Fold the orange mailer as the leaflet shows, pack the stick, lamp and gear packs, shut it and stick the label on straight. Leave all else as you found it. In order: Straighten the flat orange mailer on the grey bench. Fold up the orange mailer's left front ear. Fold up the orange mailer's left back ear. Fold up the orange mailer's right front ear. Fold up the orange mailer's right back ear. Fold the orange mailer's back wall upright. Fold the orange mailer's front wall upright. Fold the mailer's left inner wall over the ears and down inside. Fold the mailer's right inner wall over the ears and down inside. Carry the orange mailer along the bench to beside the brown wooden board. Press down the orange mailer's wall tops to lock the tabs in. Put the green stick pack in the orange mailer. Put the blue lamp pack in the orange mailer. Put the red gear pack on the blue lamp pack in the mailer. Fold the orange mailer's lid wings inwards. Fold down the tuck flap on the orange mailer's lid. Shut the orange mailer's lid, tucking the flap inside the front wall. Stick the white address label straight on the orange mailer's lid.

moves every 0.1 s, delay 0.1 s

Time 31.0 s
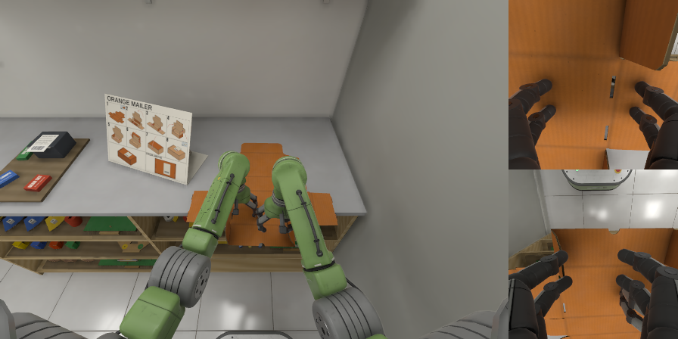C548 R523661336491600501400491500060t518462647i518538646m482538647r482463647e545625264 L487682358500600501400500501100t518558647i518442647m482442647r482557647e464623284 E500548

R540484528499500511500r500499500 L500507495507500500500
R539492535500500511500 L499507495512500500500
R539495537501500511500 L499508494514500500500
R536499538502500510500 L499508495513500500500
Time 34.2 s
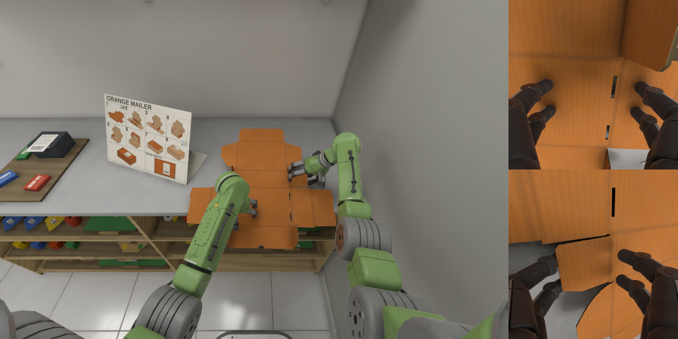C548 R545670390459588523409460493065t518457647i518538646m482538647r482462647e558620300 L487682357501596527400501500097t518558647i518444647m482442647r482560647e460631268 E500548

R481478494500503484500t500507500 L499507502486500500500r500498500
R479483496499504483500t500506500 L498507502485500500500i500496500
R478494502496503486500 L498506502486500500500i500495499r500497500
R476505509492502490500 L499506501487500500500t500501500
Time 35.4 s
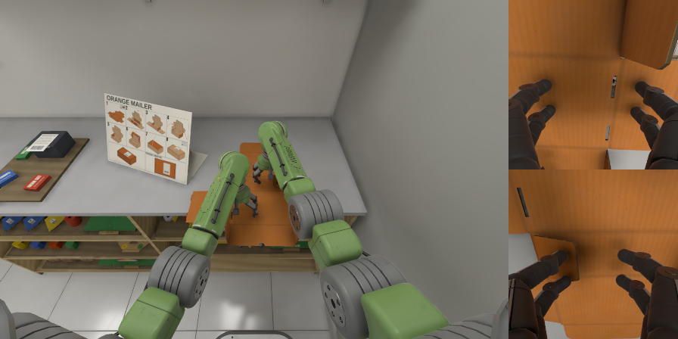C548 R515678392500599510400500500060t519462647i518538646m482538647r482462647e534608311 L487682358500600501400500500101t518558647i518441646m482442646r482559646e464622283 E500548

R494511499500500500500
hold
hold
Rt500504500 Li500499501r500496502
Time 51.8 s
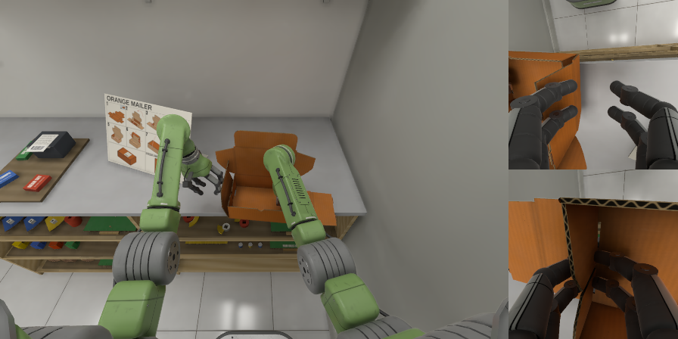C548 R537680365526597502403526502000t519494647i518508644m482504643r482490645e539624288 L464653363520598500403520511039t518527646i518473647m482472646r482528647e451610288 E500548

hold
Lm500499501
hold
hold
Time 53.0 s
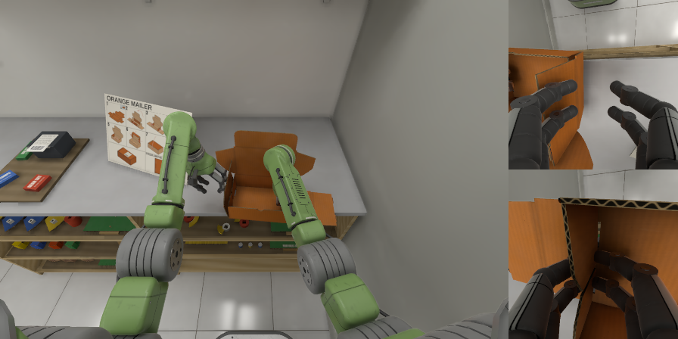C548 R537680365526597502403526502000t519494647i518508644m482504643r482490645e539624288 L468653364519598499402519510039t518527646i518473647m482472646r482528647e453609289 E500548

L528507497499500501500
L530512497499501501500
L524520497
L516526498500500501500
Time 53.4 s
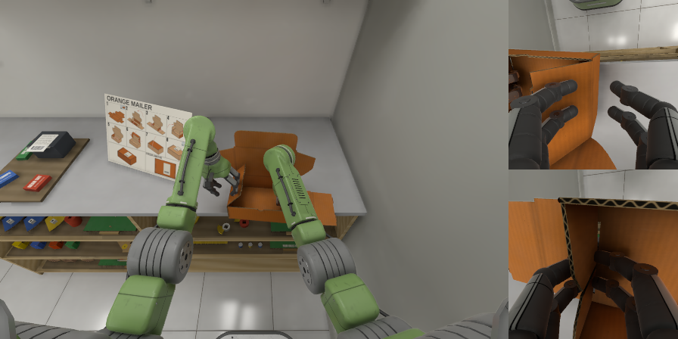C548 R537680365526597502403526502000t519494647i518508644m482504643r482490645e539624289 L479658363518598498402518511038t518527646i518473646m482473646r482528647e458611290 E500548

L510529498501500504500m500498501
L507529498501500508500
L505527498501500509500i500498501
L504523498501500508500
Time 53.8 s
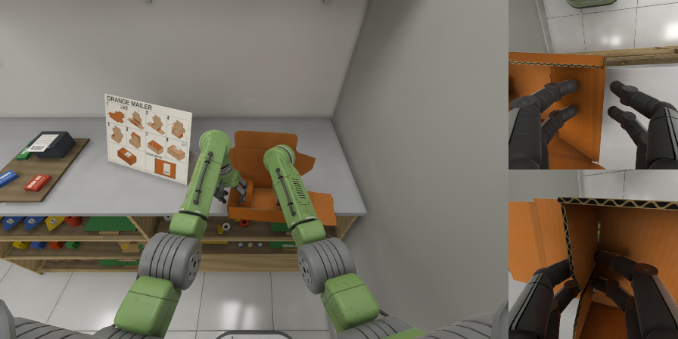C548 R537680365526597502403526502000t519494647i518508644m482504643r482490645e539624289 L482668363511599498401511510039t518527646i518472646m482471647r482528647e460616289 E500548

L502521498501500507500m500501500
L501518499501500506500
Re500500501 L500511499501500504500e504509501
hold
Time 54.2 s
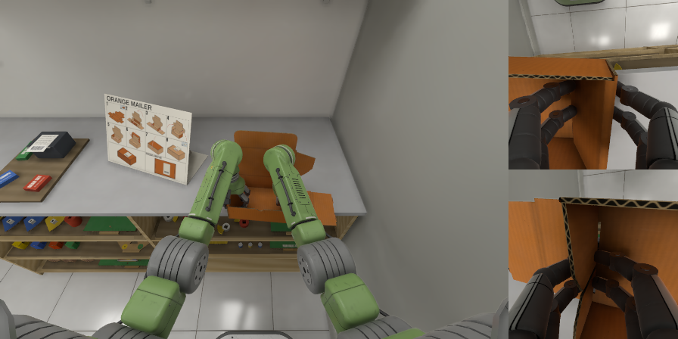C548 R537680365526597502403526502000t519494647i518508644m482504643r482490645e539623289 L483676363501600500401501511041t518527646i518471647m482472647r482528647e463620288 E500548

L499501499
Li500501500
Lt500498500r500497500
L498502499t500496500r500495500
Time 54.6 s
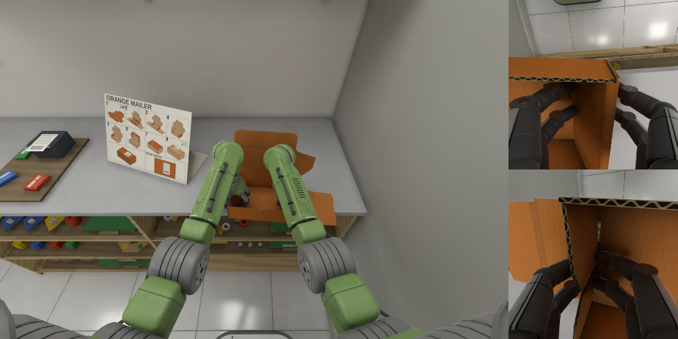C548 R537680365526597502403526502000t519494647i518508644m482504643r482490645e539623289 L483676363501600500401501511041t518527646i518471647m482472647r482528647e463620288 E500548

L498504500t500496500
L498505500t500496500r500495500
L498504499t500496500r500495500
L498504499t500496500r500495500
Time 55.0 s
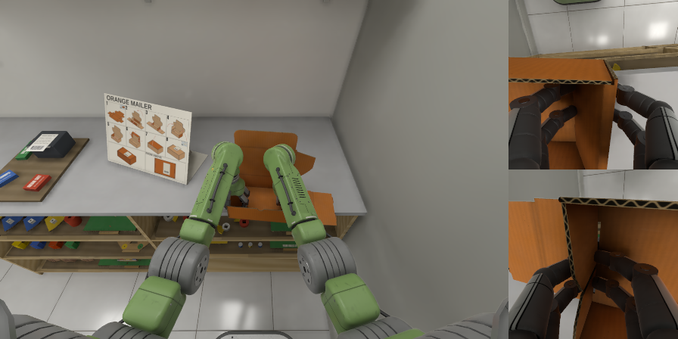C548 R537680365526597502403526502000t519494647i518508644m482504643r482490645e539623289 L482678363501600500401501511035t518522646i518471647m482472647r482522647e463621288 E500548

L498505499t500501500i500502499m500502499r500499499
L498506499t500488495i500522493m500521493r500482492
L498505499t500475488i500538483m500538483r500465481
L498504499t500469483i500544474m500544475r500457472
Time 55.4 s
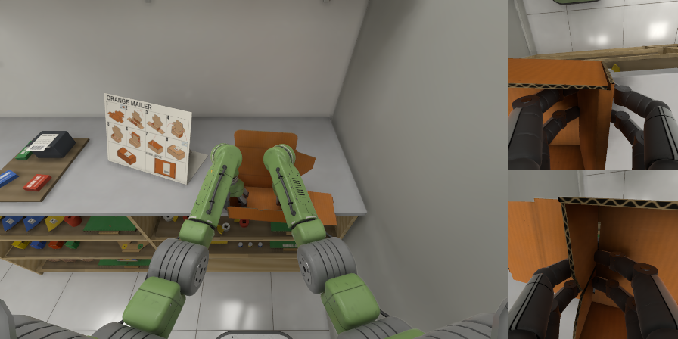C548 R537680365526597502403526502000t519494647i518508644m482504643r482490645e539623289 L481680363501600500401501511022t518517645i518479645m482479644r482517644e463622288 E500548

L499504500t500473485i500537478m500537479r500460474
L499501500t500478488i500531483m500531483r500465478
hold
L498501499i500531482m500532482
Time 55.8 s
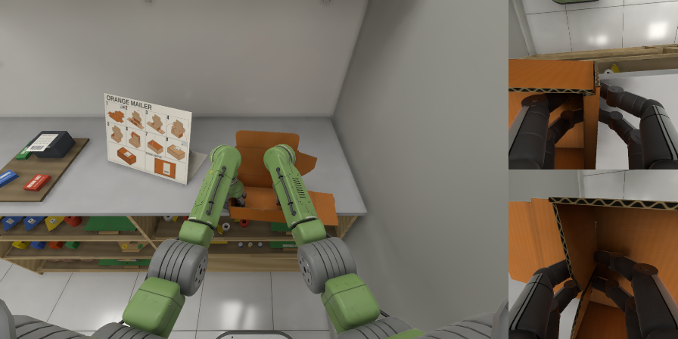C548 R537680365526597502403526502000t519494647i518508644m482504643r482490645e539623289 L481681363501600500401500511003t518508641i518489642m482489642r482508641e462622288 E500548

Lm500532480
L497502500i500532480r500466476
hold
L498502499
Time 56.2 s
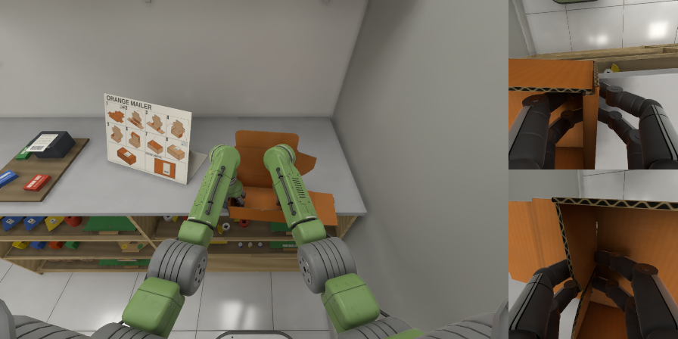C548 R537680365525597502403525502000t519494647i518508644m482504643r482490645e539623289 L480680363501600500401501511003t518507642i518489642m482489642r482507642e462622288 E500548

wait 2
R490503498 L489502497500499500500
R480503498499498500500 L479502495500498500500
R468502497499497500500 L468502492499497500500
R459502497500497500500 L459502490499497500500
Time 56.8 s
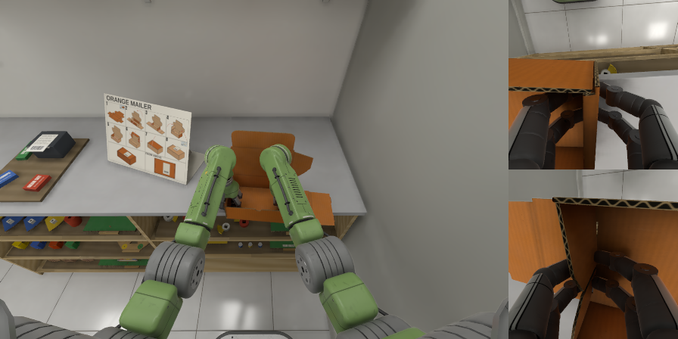C548 R532680365525597502403525501000t519494647i518508644m482504643r482490645e537622289 L476680363501600501400501509003t518508642i518489642m482489642r482507642e460623287 E500548

R454502497500496500500 L454503490500497500500
R453502497500496500500 L452503489500496501500
R455502497500496500500 L454503489499496501500
R459502497500496500500 L459503490499496501500
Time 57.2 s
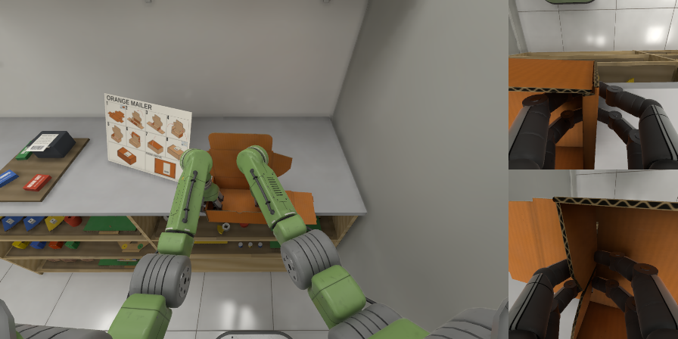C548 R512680364526597504403526496000t519494647i518508644m482504643r482490645e526618292 L455680358501600501400501503003t518507642i518489642m482489642r482507642e452625281 E500548

R469502497 L469503492
R478502498499498501500 L478503494
R489502499 L488503496499499500500
R497502499
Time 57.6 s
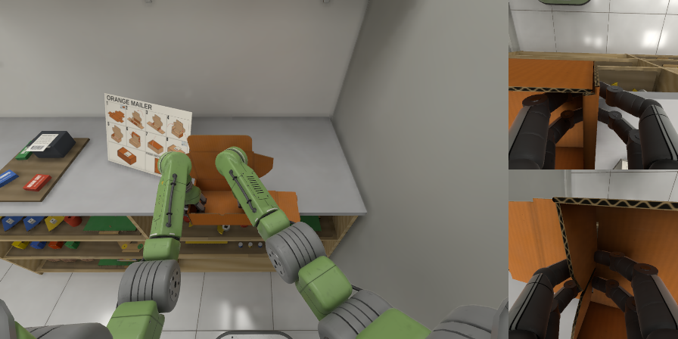C548 R500680364525597504404526492000t519494647i518508644m482504643r482490645e522616294 L444680356501600500400501501003t518507642i518489642m482489642r482507642e449626280 E500548

R500502499500500500500
hold
Rt500500499i500493497m500497498r500514493
Ri500497499m500499500r500505498
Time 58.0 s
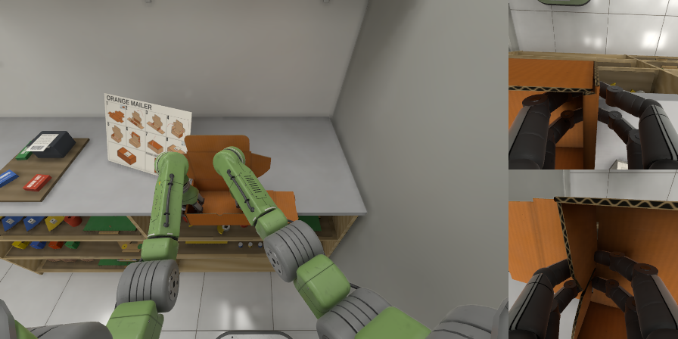C548 R499680364525597504404525492000t519494647i518508644m482504643r482490645e521616294 L443680356501600500400501500003t518508642i518489642m482489642r482507642e449626280 E500548

Rt500501500i500501500m500499500r500499500
Rt500501500i500502500m500501500r500498500
Rt500500499i500503500r500498500
Rt500498499i500503500m500503500r500499500
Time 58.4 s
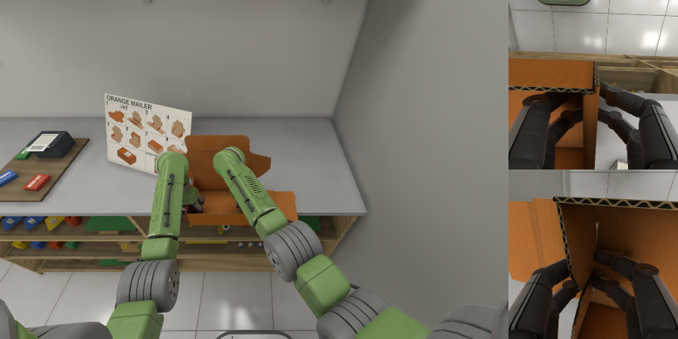C548 R499680364525597504404525492001t519492647i518508644m482505643r482487645e521616294 L443680356501600500400501500003t518507642i518489642m482489642r482507642e449626279 E500548

Rt500493499i500507501m500507501r500495500
Rt500490500i500509502m500510502r500492501
Rt500493500r500494501
Ri500503502m500506502r500498501
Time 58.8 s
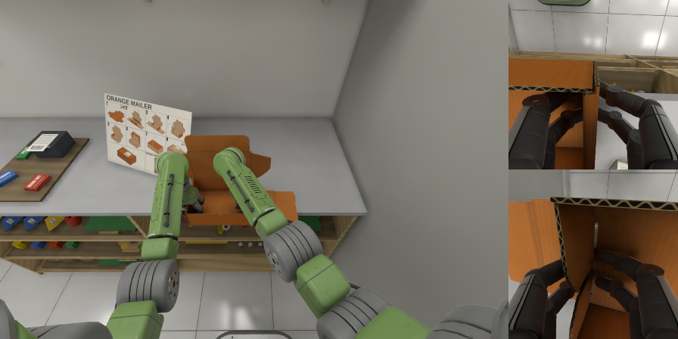C548 R499680363525597504404526492014t519485646i518515645m482511644r482483646e521616294 L443680356501600500400501500003t518507642i518489642m482489642r482507642e449626279 E500548

Rr500501500
Rm500502501r500502500
hold
Rr500501500
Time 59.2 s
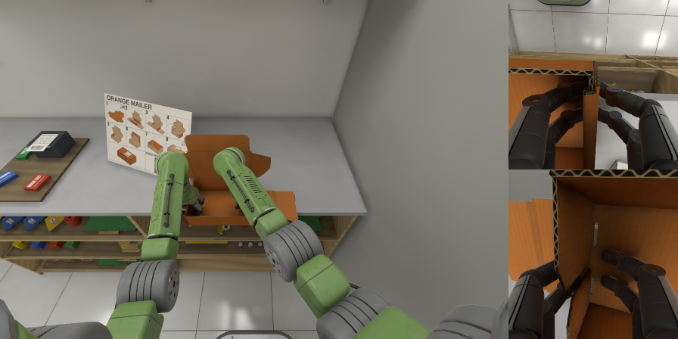C548 R499680363525597504404525492019t519482646i518517646m482517646r482482646e521616294 L443680356501600500400501500003t518508642i518489642m482489642r482507642e449626279 E500548

Ri500501500m500501500
R501499499500500501500t500497500i500505500m500504500r500497500
R503490500499503505500t500491500i500512500m500509500r500491500
R505480501499507509500t500491500m500510500r500491500
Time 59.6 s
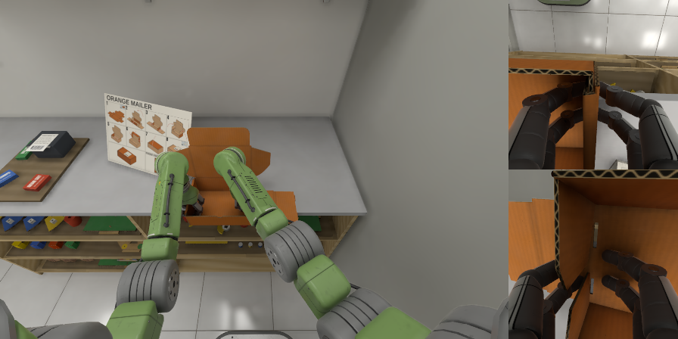C548 R499680363524597503403524492024t519480646i518520646m482520646r482480646e522616293 L443680356501600500400501500003t518507642i518489642m482489642r482507642e449626279 E500548

R508471501499507512500i500506500m500507500r500493500
R511467499498504514500e519494497
R514465497499502516500e522498496
R519469494500501516500e525500490 Le500501501
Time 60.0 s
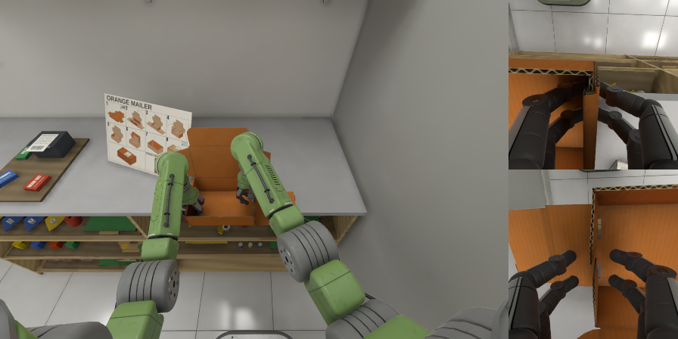C548 R503666363501600501400501500040t519472646i518528646m482528646r482472646e531614291 L443681356501600500400501500003t518508642i518489642m482489642r482507642e449626279 E500548

R533484489503500514500
R546499485505500513500
R551508483505501513500 Lm500533479
R552511484505502512500
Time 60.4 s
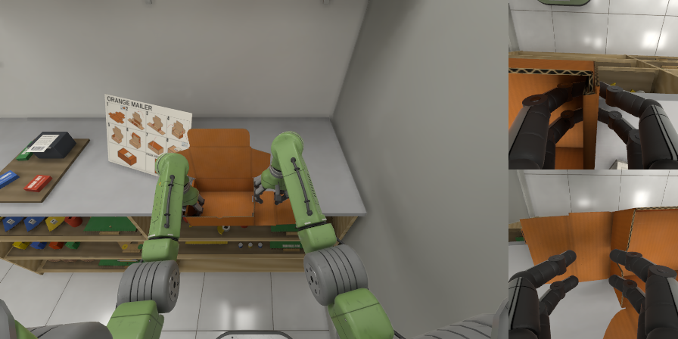C548 R520663358480598508402480500040t519472646i518528646m482528646r482472646e544621279 L443682356501600500400501500003t518508642i518489642m482489642r482507642e448627279 E500548

R550514485506501511500
R548518485506501511500
R546524486505502511500
R544528488504502511500
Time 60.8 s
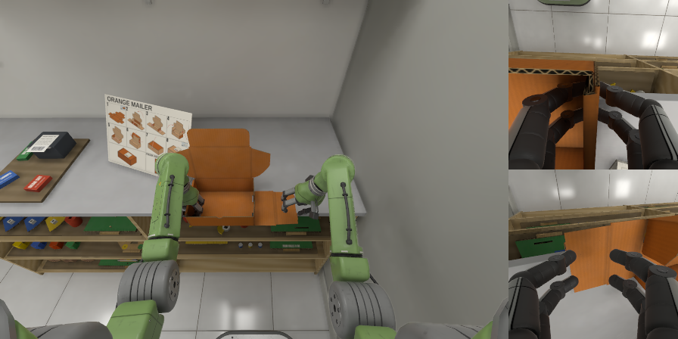C548 R539670352466593516406465500040t519472646i518528646m482528646r482472646e552628269 L443682356501600500400501500003t518508642i518489642m482489642r482507642e448627280 E500548

R543531489504502510500
R539533489505502510500
R523539493503502512500
R505543497502501513500
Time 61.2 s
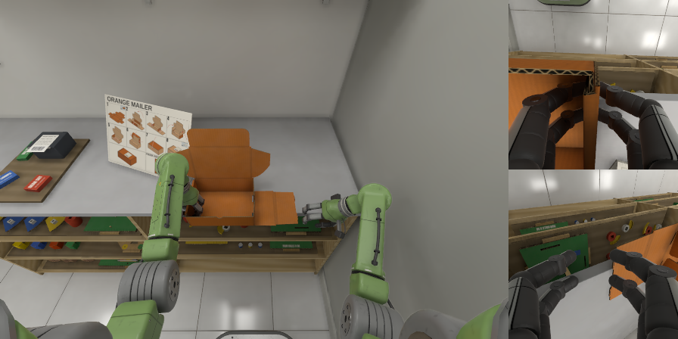C548 R556686348449583524415447500040t519472646i518528646m482528646r482472646e558636262 L443682356501600500400501500003t518508642i518489642m482489642r482507642e448627280 E500548

R490539500501501514500
R481531501500501514500
R476520502500500515500 L499503498500500500500
R475509501500500515500
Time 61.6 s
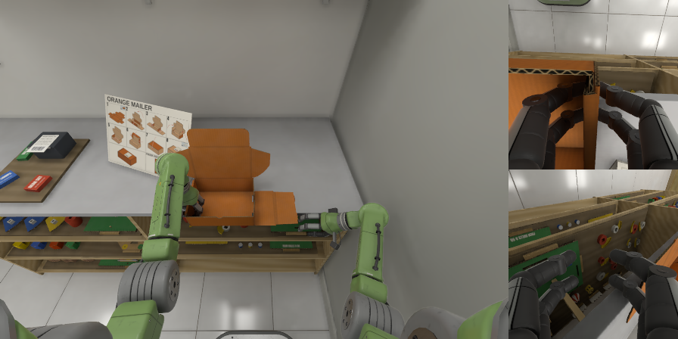C548 R550699348434571524427432500040t519472646i518528646m482528646r482472646e560639264 L443682356501600500400501500003t518508642i518489642m482489642r482507642e448627280 E500548

R484489500
R493470500499499498500
R497460500498496491500
R497459500498494488500
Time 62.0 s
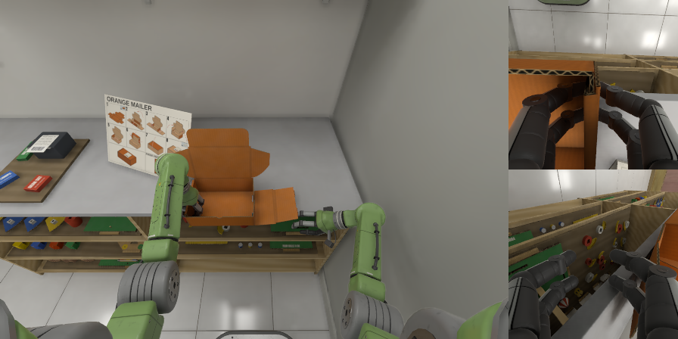C548 R545690349430568522430429499040t519472646i518528646m482528646r482472646e559637264 L443682356501600500400501500003t518508642i518489642m482489642r482507642e448627279 E500548

R496460502498493486500
R494462503498492485500
R490465505498490485500
R486468508498490485500 Li500531481r500465475
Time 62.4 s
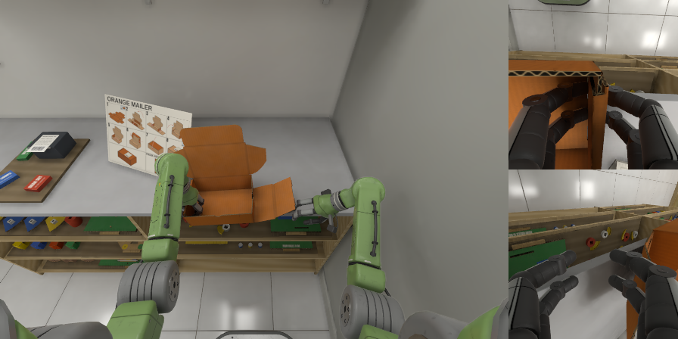C548 R543676350442581514418443494040t519472646i518528646m482527646r482472646e558632266 L443682356501600500400501500003t518508642i518489642m482489642r482508642e448627279 E500548

R480468510497491485500
R475469512496493485500
R471471514496495485500
R466473515496496485500
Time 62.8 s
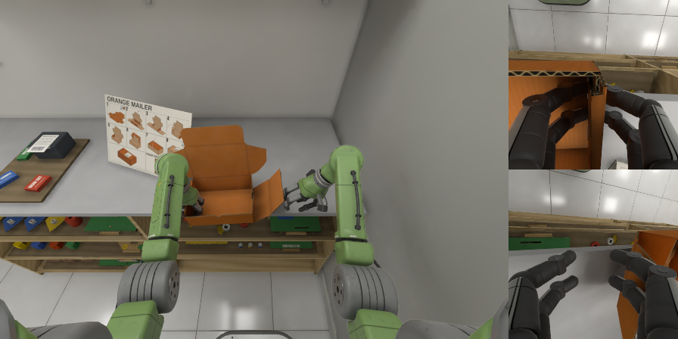C548 R533661355463593503408464485040t519472646i518528646m482528646r482472646e552621278 L443682356501600500400501499003t518508642i518489642m482489642r482508642e448627279 E500548

R461478516497500487500m500501500
R457483516498505490500
R458490512498508492500m500502501
R461496508499509495500e479493513
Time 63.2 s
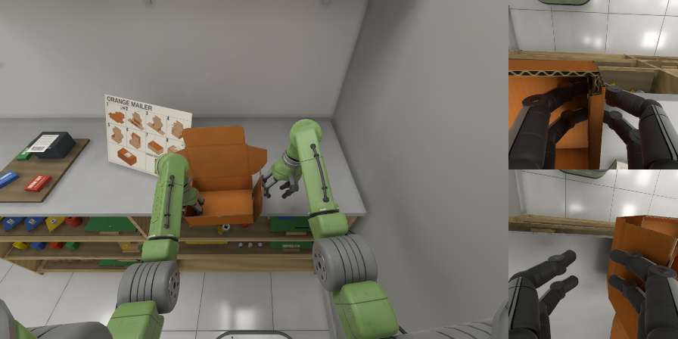C548 R518654361478598500403478490040t519472646i518528646m482528646r482472646e544614287 L443682356501600500400501499003t518508642i518489642m482489642r482508642e448627279 E500548

R463503503499507497500e482500508
R466510500499505499500m500501500e484504506 Le500502501
R474518500500503500500
R482525500
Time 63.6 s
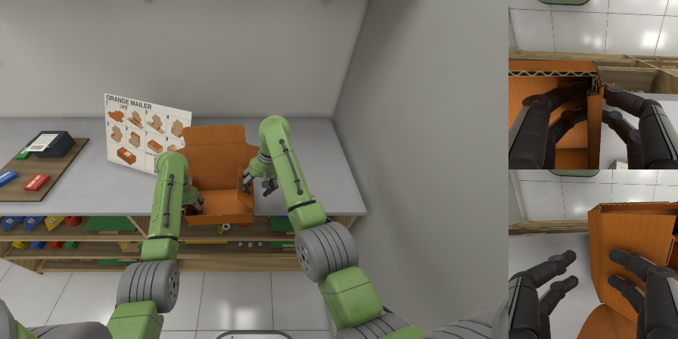C548 R503655363483598500402483500038t519472646i518526646m482526646r482472646e536611291 L443680356500600500400500499003t518508642i518489642m482490642r482508642e449626279 E500548

R487529499501500497500i500503501
R492530499500500493500i500503501m500504501
R495528499500500492500m500505501
R498532497500500491500i500503501m500506502
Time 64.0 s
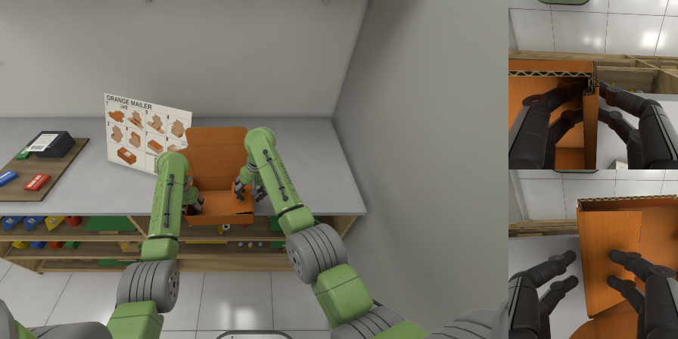C548 R498666364488599501401488500039t519472646i518527646m482526645r482472646e532614292 L443680356500600500400500499003t518507642i518489642m482489642r482508642e449626280 E500548

R499527498500500492500
R500518499500500493500
R501511499
Rm500499500
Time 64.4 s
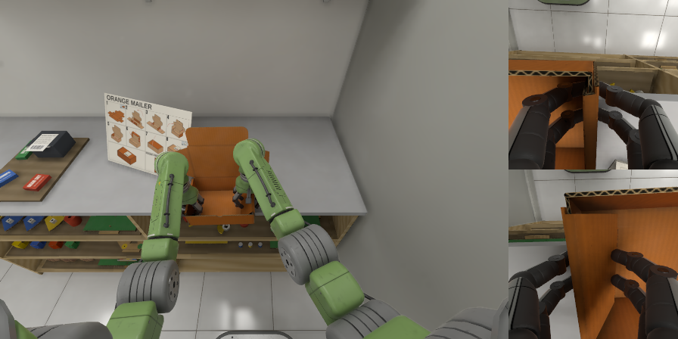C548 R498676363500600500400500500041t519472646i518529647m482531647r482472646e528617292 L443680356500600500400500499003t519507642i518489642m482489642r482508642e449626279 E500548

hold
Ri500500501m500498500
R501501500t500502500m500499499r500502500
R502502500t500505500i500499500r500505500
R503503499i500500499
